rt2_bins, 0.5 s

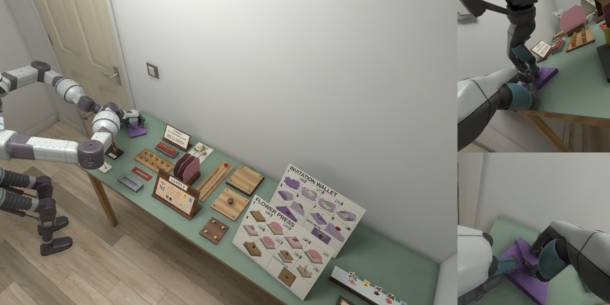R 794 18 39, 10 2 -99, 98 16 10, 27, tips 22 35 153, 30 82 155, 6 82 155. L 697 99 4, 28 -14 -95, -86 40 -31, 0, tips 44 -96 117, 40 -136 150, 8 -50 80. Base. Camera 576 -1624 1466, 34 59 -73, 89 -46 4

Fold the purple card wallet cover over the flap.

0 130 128 128 128 137 128 196 128 128 128 128 127 127 128 128 128 128 128 128 128 128 128 255 128 128 128 128 128 128 128 128 128 128 128 128
